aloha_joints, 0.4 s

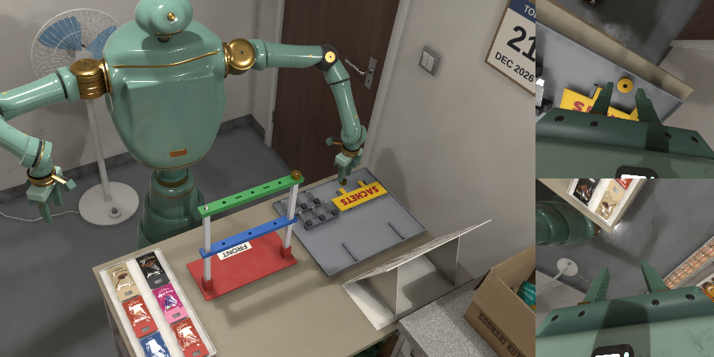R joints 94 76 -83 108 -129 121 -70, 398 -410 352, 1 0 -100, 87 -49 0, 55. L joints 50 87 -100 79 113 -44 23, 238 621 46, 0 0 -100, -43 90 -1, 40. Torso joints 453. Base. Camera 1556 -291 1543, -65 29 -70, 35 94 7
[0.870, 1.515, -1.748, 1.373, 1.974, -0.763, 0.404, 0.36, 1.636, 1.329, -1.441, 1.886, -2.243, 2.105, -1.213, 0.50, 0.453, 0.000, 0.000, 0.000]

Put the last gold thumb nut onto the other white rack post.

[0.829, 1.455, -1.759, 1.296, 2.017, -0.712, 0.334, 0.36, 1.636, 1.330, -1.440, 1.887, -2.243, 2.105, -1.213, 0.50, 0.453, 0.000, 0.000, 0.000]
